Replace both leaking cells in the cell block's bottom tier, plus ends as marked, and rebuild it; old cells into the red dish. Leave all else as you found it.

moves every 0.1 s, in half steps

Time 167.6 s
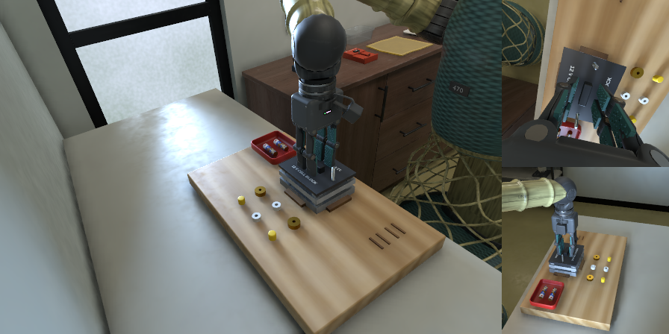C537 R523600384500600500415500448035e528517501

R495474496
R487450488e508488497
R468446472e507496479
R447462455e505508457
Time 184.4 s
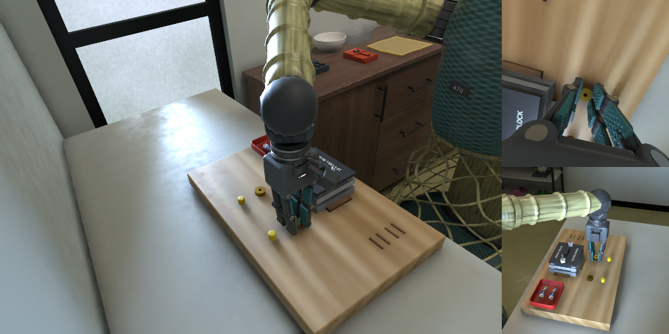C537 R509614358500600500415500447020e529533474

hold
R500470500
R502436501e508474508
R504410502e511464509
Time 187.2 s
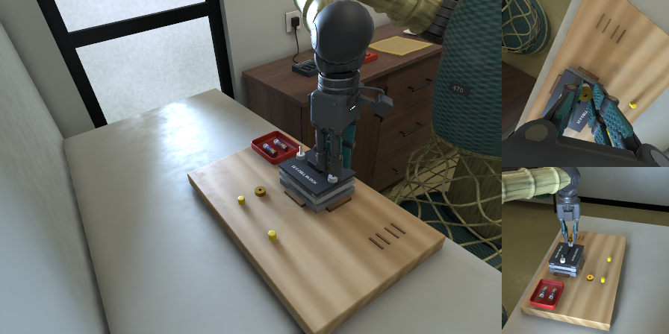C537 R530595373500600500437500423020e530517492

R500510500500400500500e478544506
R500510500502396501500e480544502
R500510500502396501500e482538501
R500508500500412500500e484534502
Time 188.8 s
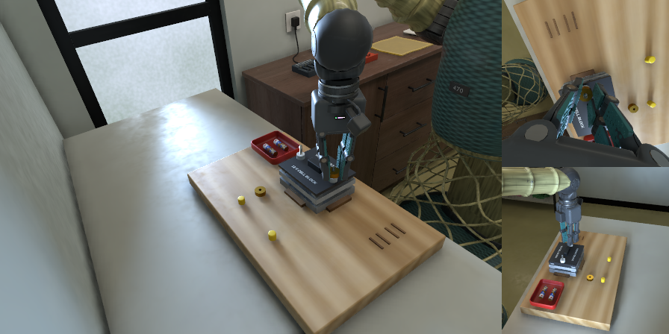C537 R530597373500600500401500514020e535510490

R500502500500612500500e535454484
R500502500500612500500
R500502500500612500500e541454480
R501502498500614500500
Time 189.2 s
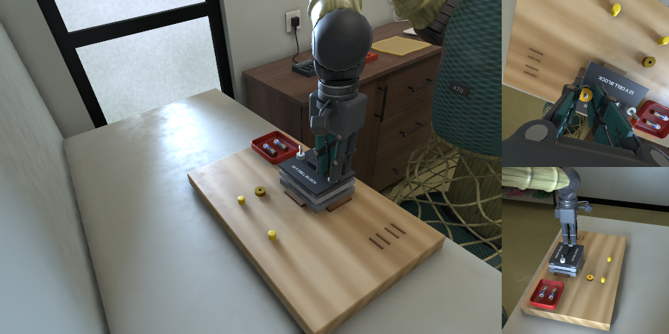C537 R530597373500600500445500583020e543499486

R501504498500612500500e547454474
R501504498500610500500
R500504500500612500500e553456470
R500504500500612500500
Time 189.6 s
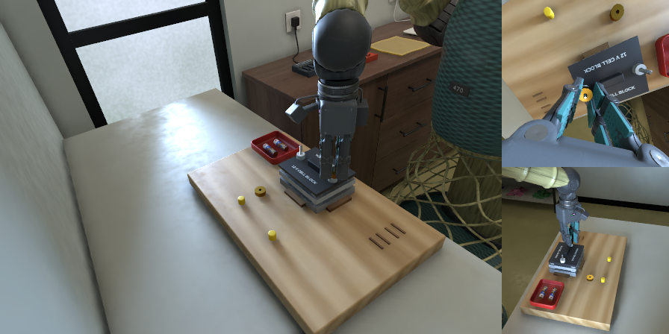C537 R530597373500600500525500597020e554489480

R500504500500610500500e560460464
R501504498500612500500
R501504498500612500500e568466456
R501504498500586500500
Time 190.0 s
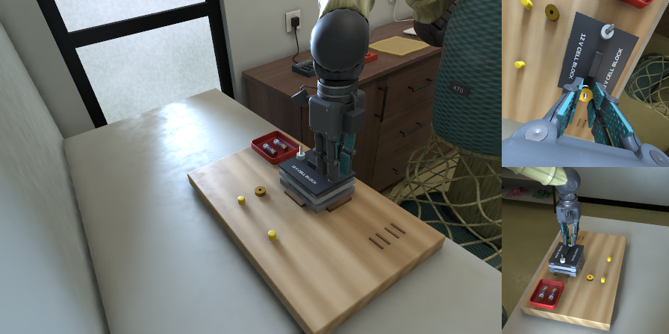C537 R529597373500600499588500548020e567481472

R500504500500542500500
hold
hold
R500500500500500500500
hold
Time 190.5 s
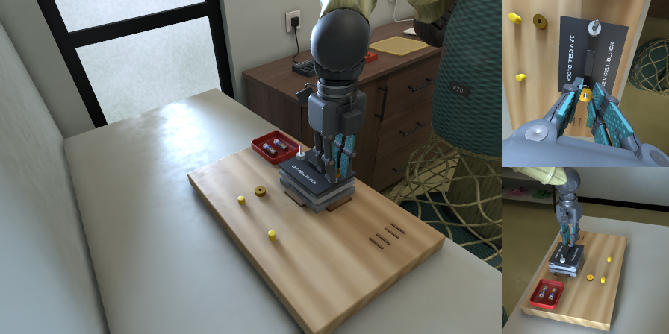C537 R529597373500600499593500538020e571480470

hold
hold
R500500500500500500500
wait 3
R500500500500498500513
R500502500502484501500
R500502500502464501500
R500500500500430500500e456520529
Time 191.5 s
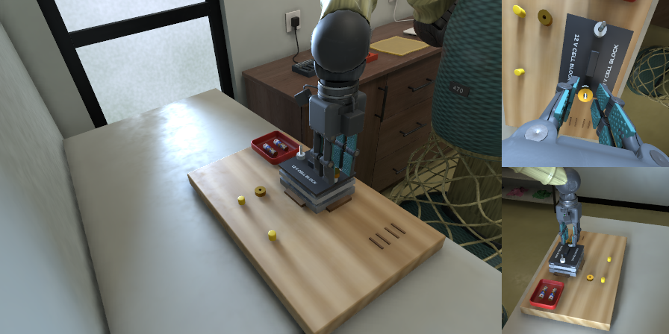C537 R529597373500600500587500550033e570481470

R500498500500398500500
R499500502500384500500e431538543
R500500500500382500500
R500500500500382500500e434548540
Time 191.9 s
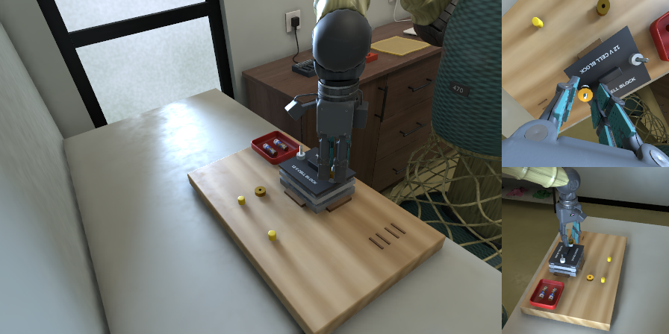C537 R530597373500600500523500597033e556488479

R500500500500382500500
R500500500500384500500e444550531
R501498498500386500500
R500500500500386500500e454550522
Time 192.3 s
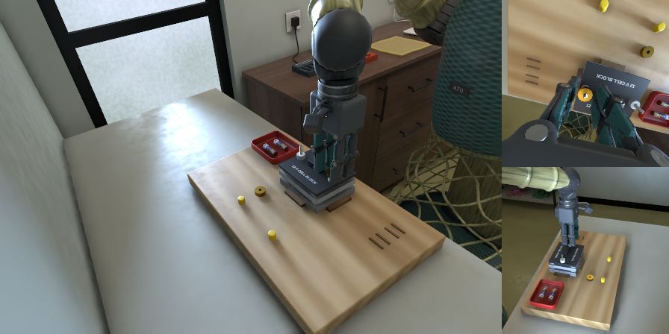C537 R530597373500600500440500580033e544498486

R500500500500388500500e457552521
R500502500502390501500e461550516
R500500500501392503500
R503500499500392500500e469544513
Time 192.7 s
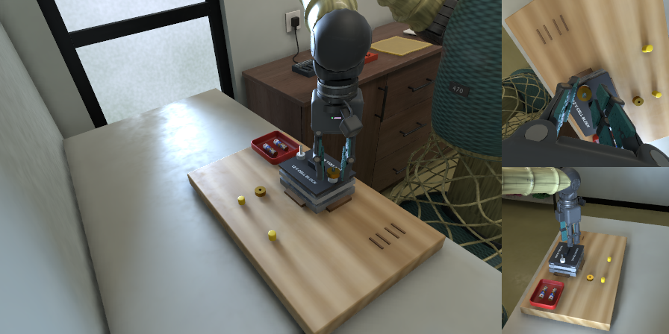C537 R529597373500600500400500509033e536509490

R502500501500392500500e469548513
R499502502500392500500
R500500500500392500500e475542507
R503498499502392501500e476544505
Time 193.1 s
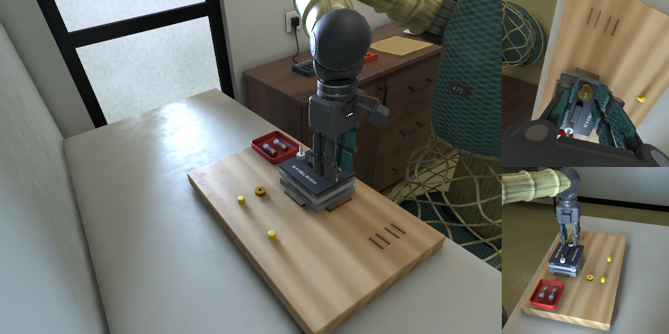C537 R530597373500600500425500434033e530518492

R500500500502392501500
R500502500500392500500e481538503
R501498498500394500500e481540505
R501502498500396500500
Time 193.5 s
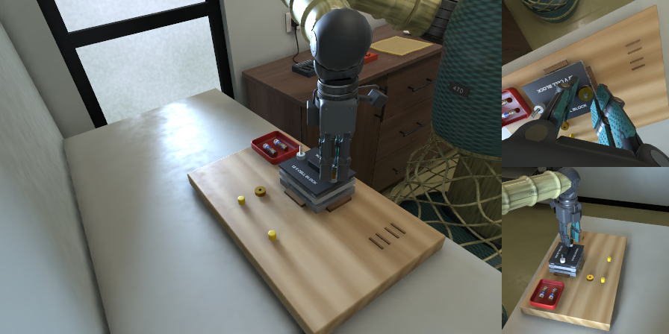C537 R530597373500600500496500400033e525527493

R500502500500398500500e487532501
R502500501499396502500e486534503
R502500501501396503500
R500500500502398501500e490530498
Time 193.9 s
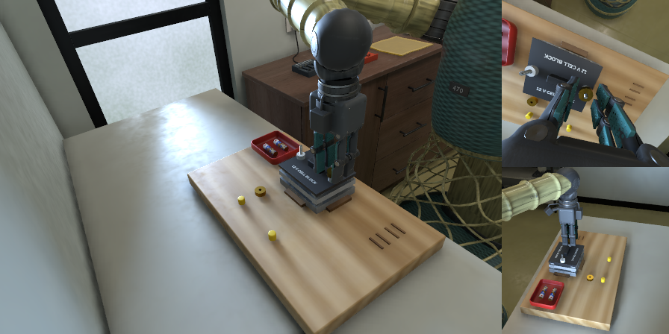C537 R530597373500600500567500426033e523533493

R501500498500408500500
R498504499500444500500
hold
R503500499500498500500
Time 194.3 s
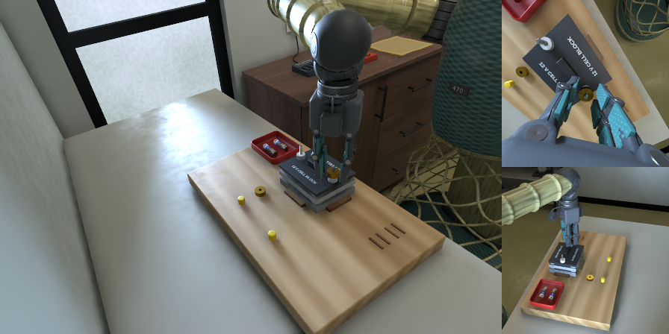C537 R530597373500600500592500462033e522537493

hold
R499500502500500500467
hold
hold
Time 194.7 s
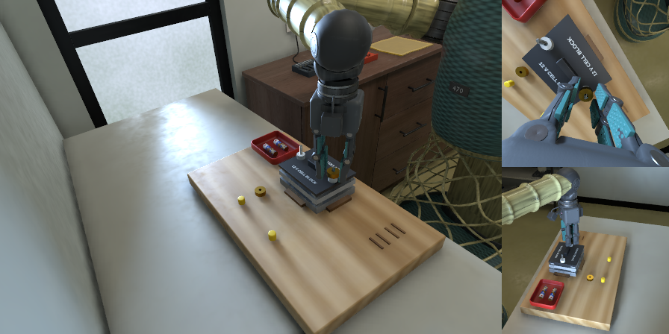C537 R530597373500600500592500462021e522537493

hold
R500500500500510500500
R500500500500546500500e503494499
R500500500500584500500
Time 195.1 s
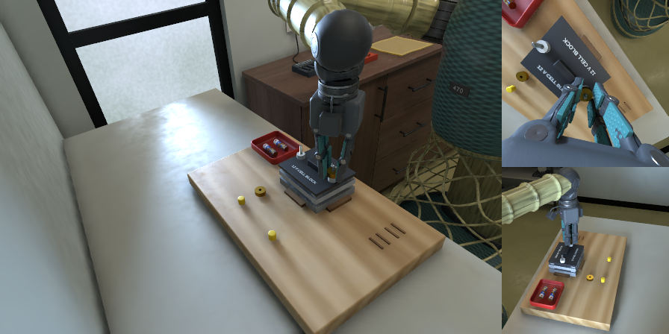C537 R530597373500600500586500449020e522536493

R500500500500602500500e509474499
R500498500498606499500
R500498500498606499500e512470498
R500498500498606499500
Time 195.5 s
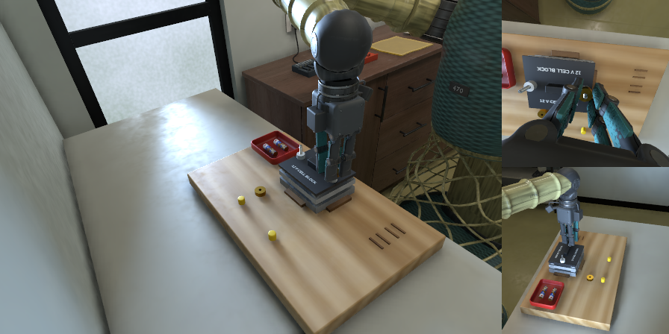C537 R530597373500600500525500403020e524529493

R500498500498608499500e514466497
R501498498500608500500
R501498498500606500500e518464494
R500498500500606500500
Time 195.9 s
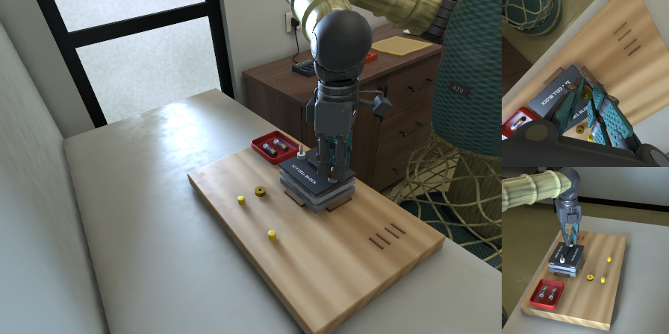C537 R530597373500600500448500415020e528522492

R500498500498608499500e521462496
R500498500500608500500
R500498500500606500500e525460493
R500498500500606500500
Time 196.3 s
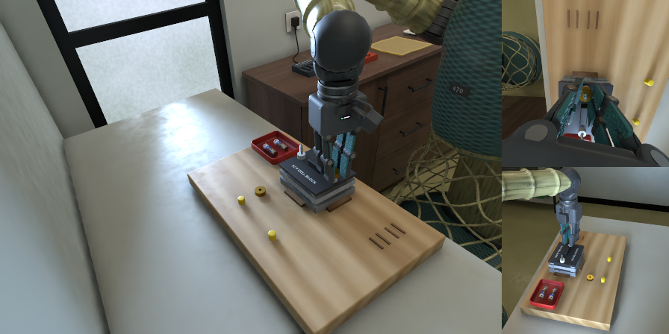C537 R530597373500600500402500479020e533513491

R500498500500608500500e528456490
R500498500500610500500
R500498500500612500500e537454485
R500498500500612500500
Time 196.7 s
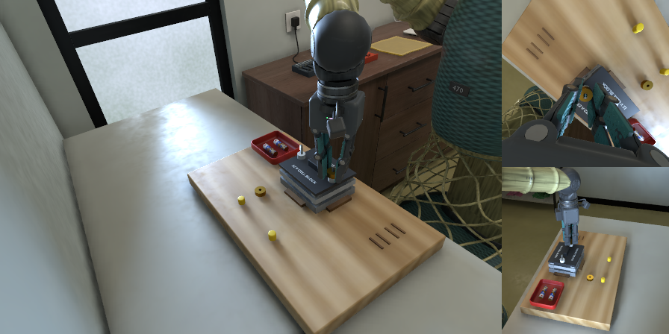C537 R530597373500600500418500558020e540503488

R500498500500612500500e543454481
R500498500500612500500
R500498500500612500500e549452475
R502500501500612500500
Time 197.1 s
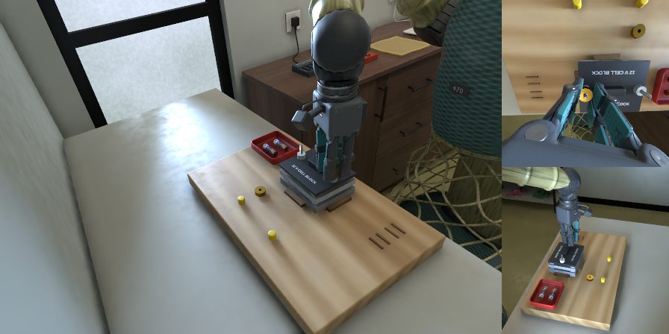C537 R529597373500600500489500599020e550493483

R502500501500614500500e556456469
R502500501500612500500
R500500500500612500500e563460463
R500500500500612500500
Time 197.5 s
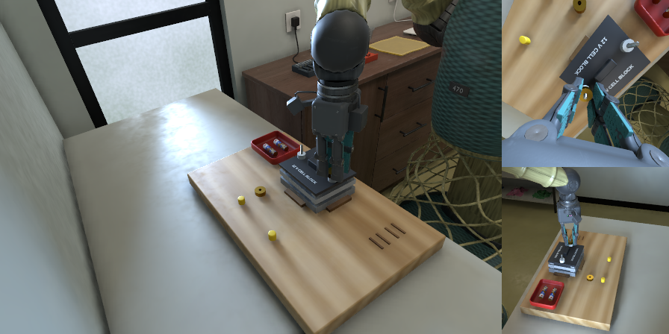C537 R529597373500600500567500574020e562484475

R501500498500594500500e558472463
R501500498502552501500
R500500500
hold
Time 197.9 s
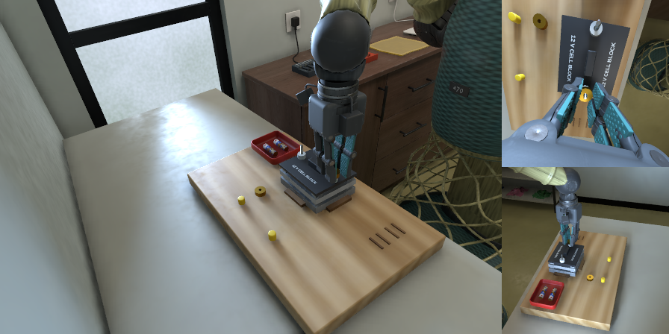C537 R529597373500600500592500538020e570480470

hold
hold
R500498500500484500513
R500498500500464500500e475510518
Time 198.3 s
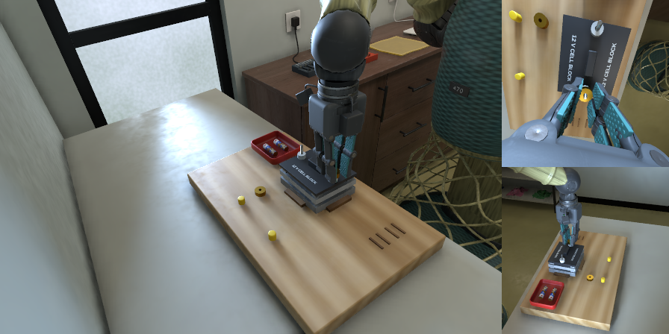C537 R529597373500600500591500542020e570480470

R500498500500430500500
R500498500500398500500e438532540
R500498500499384502500e431540543
R500500500500382500500
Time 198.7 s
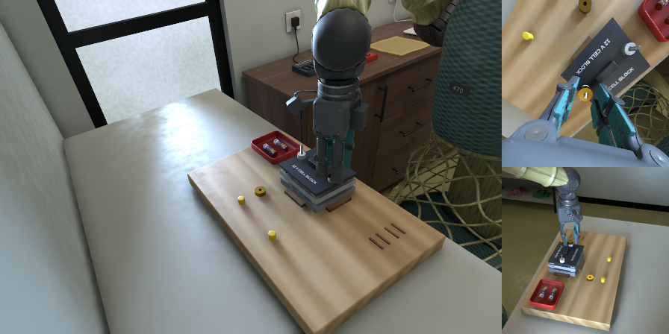C537 R529597373500600500544501590033e558486478

R502500501502382501500e436550534
R501500498500382500500
R500502500500384500500e446550527
R500500500500386500500
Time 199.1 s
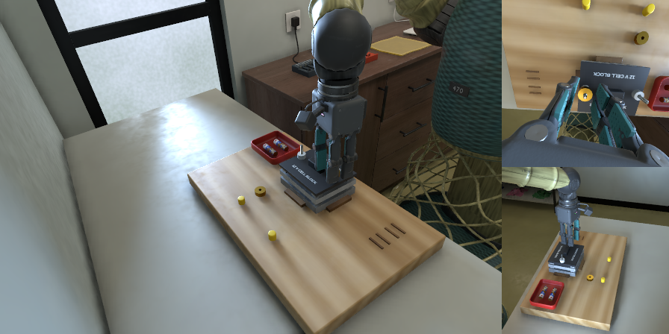C537 R530597373500600500458500591033e545497485

R501500498500386500500e457550521
R500500500500386500500e457552519
R500502500502388501500e461550516
R500500500501392503500
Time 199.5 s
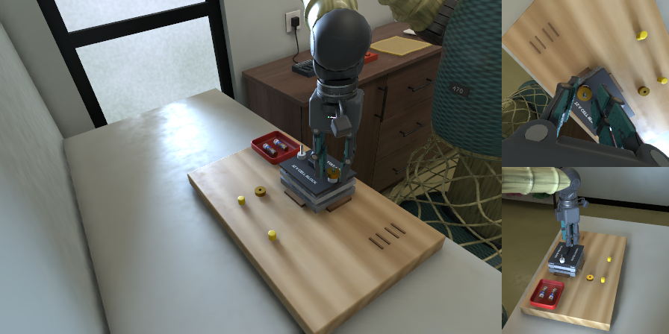C537 R529597373500600500404500529033e536508489

R503500499500392500500e469544511
R502500501500392500500e469548511
R497502501500392500500
R500500500500392500500e477542503
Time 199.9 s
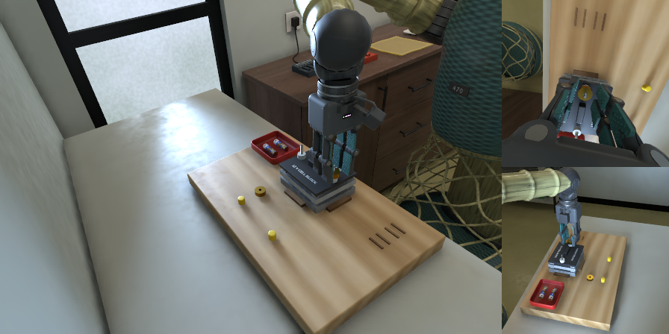C537 R529597373500600500413500450033e530517492

R503498499502394501500e478542506
R500500500502392501500
R500502500500392500500e481538503
R503500499500394500500
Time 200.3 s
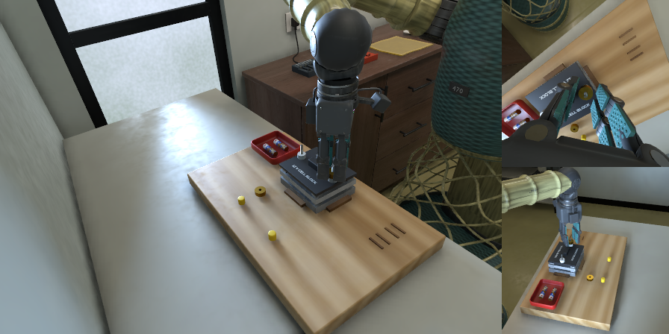C537 R530597373500600500477500403033e526525493

R500500500500396500500e485534505
R500500500499398502500e486536503
R500500500500398500500e487534501
R500500500502396501500e489530500
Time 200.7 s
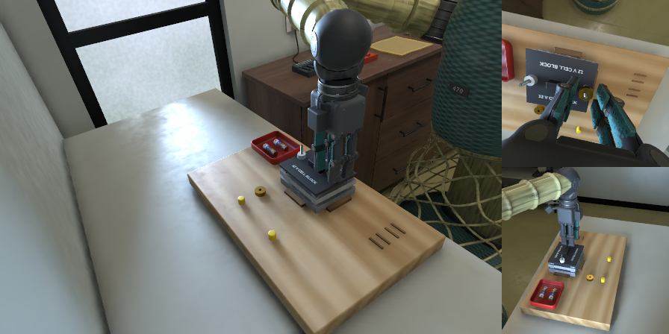C537 R530597373500600500551500414033e523533493

R501502498500396500500e489530500
R503504499500406500500e491528501
R500500500500444500500
hold
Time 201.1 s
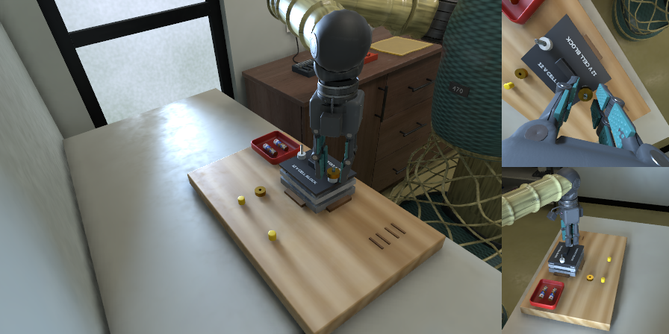C537 R530597373500600500592500461033e521538493

hold
hold
R500500500500500500467
hold
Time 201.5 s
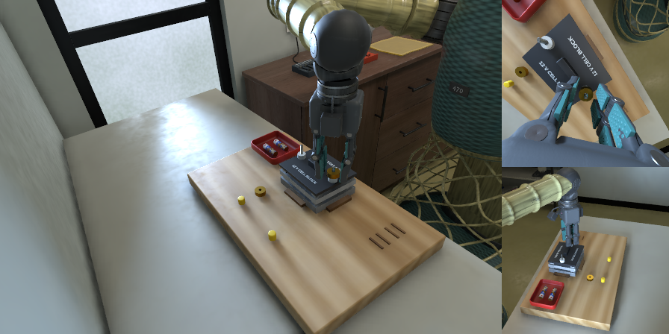C537 R530597373500600500592500462028e521538493

hold
hold
R500500500500510500500
R500500500500546500500e503490499
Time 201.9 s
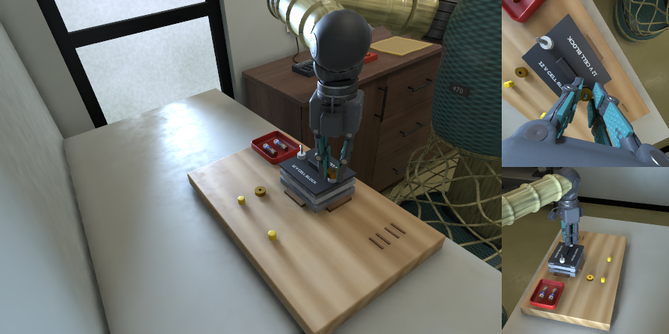C537 R530597373500600500591500459020e521537493

R500500500500584500500
R500500500500602500500e509474499
R500500500500606500500
R500500500500606500500e512470498
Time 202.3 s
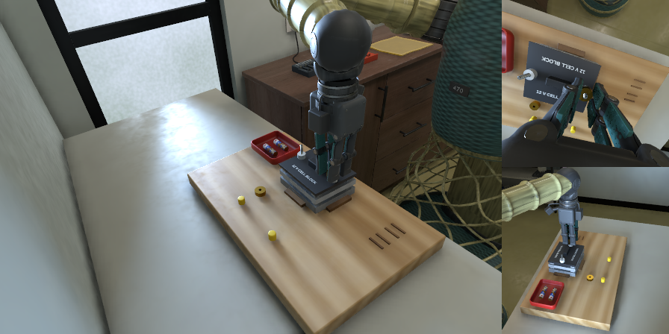C537 R530597373500600500544500410020e523532493

R500500500500608500500
R500500500500608500500e514466497
R500500500500606500500
R500500500500606500500e517464496
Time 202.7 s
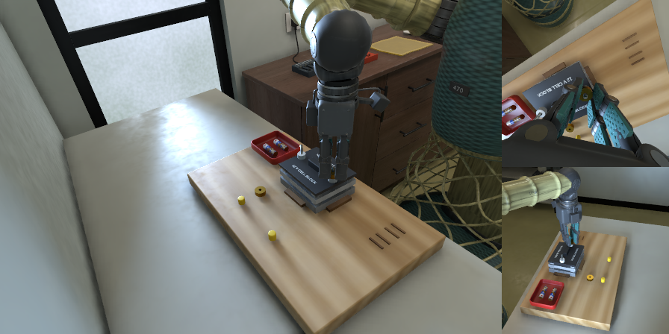C537 R530597373500600500466500406020e526524493

R500500500500608500500e519464497
R500500500500608500500e520462498
R500500500500608500500
R500500500500606500500e525458493
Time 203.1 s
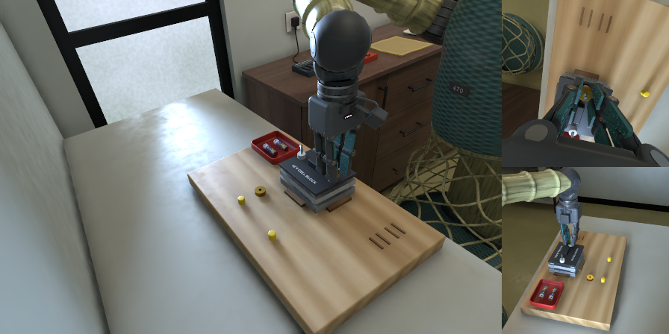C537 R530597373500600500408500460020e531516491

R500500500500606500500e525460491
R500500500500608500500e528458490
R500500500500610500500
R500500500500612500500e537452485
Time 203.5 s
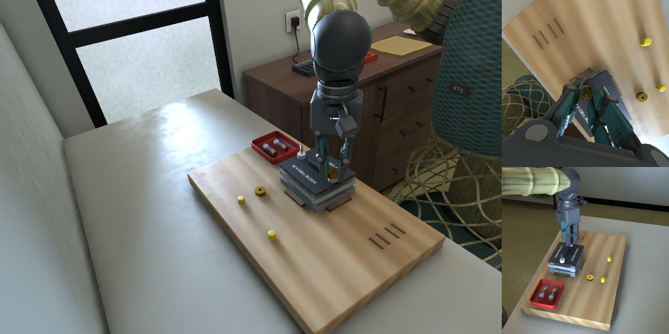C537 R530597373500600499408500539020e537507489

R500500500500614500500e537454483
R500500500500612500500
R500500500500612500500e546452478
R500500500500612500500
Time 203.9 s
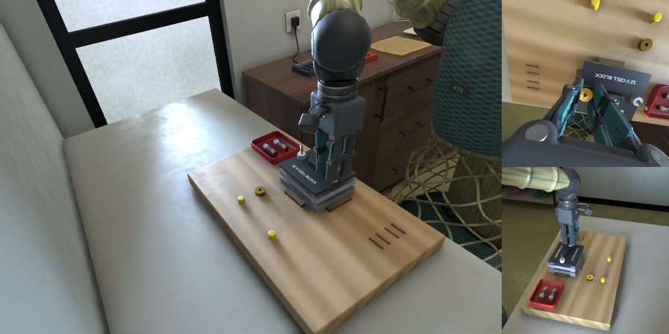C537 R530597373500600499468501595020e546497485

R500500500500612500500e551454471
R502500501500612500500
R502500501500612500500e560458464
R500500500500614500500
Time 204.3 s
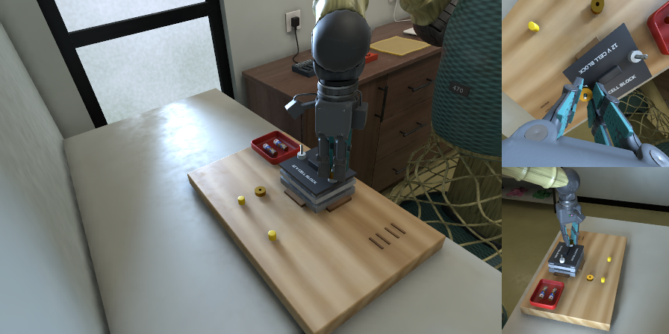C537 R530597373500600499550501587020e558487478

R501500498500612500500e565464458
R501500498502594501500
R500500500502552501500
hold
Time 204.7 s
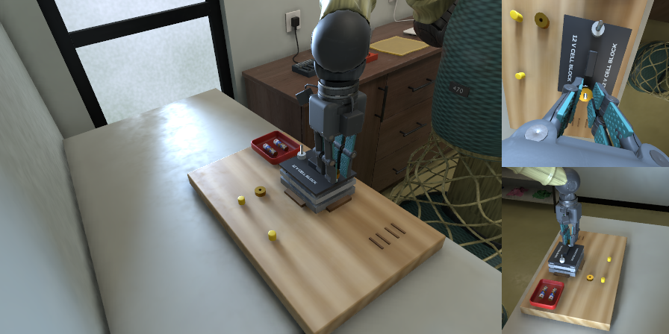C537 R529597373500600500592500539020e569481471

hold
R500500500500484500513
R500498500500464500500e473512517
R500498500500430500500
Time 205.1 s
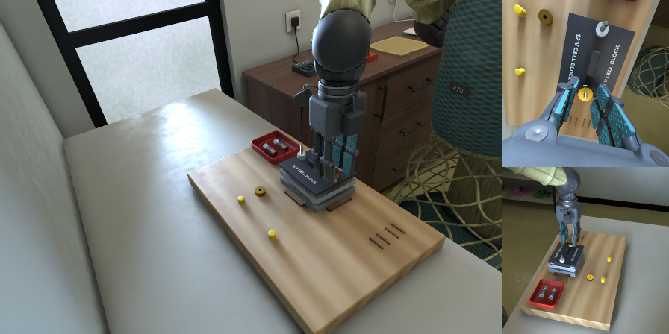C537 R530597373500600500587500550033e567482473

R500500500500398500500e437534537
R500500500502384501500e431542541
R500500500502382501500
R500498500500382500500e438550535
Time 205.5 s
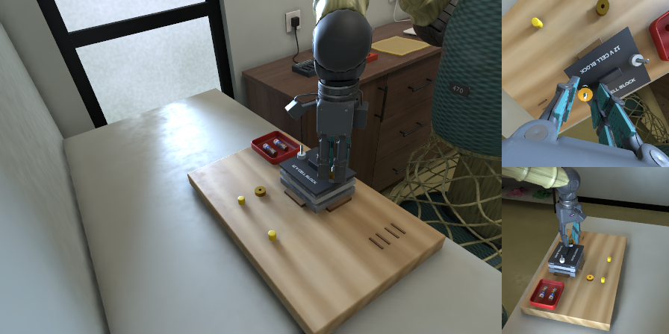C537 R530597373500600500523500597033e554490480

R500498500500382500500
R499500502500384500500e446552527
R500500500500384500500
R501502498500388500500e455550520
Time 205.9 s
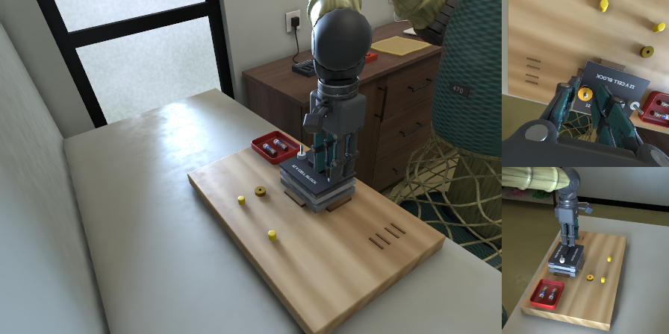C537 R529597373500600500440500580033e542501487

R501502498502388501500e459552516
R500502500502388501500
R502500501500390500500e469544513
R502498501500392500500e469546513
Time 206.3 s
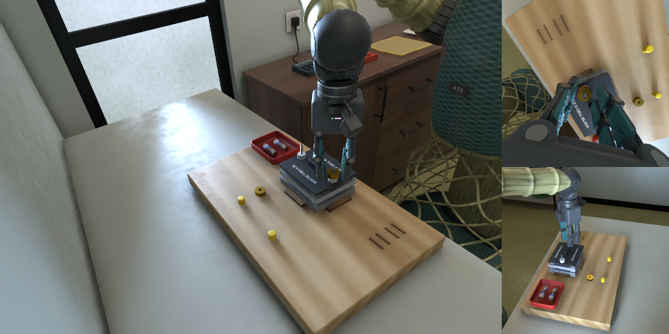C537 R530597373500600500400500509033e534511490

R500500500500392500500
R500502500500394500500e475542507
R503500499501392503500e475544507
R500502500501394503500
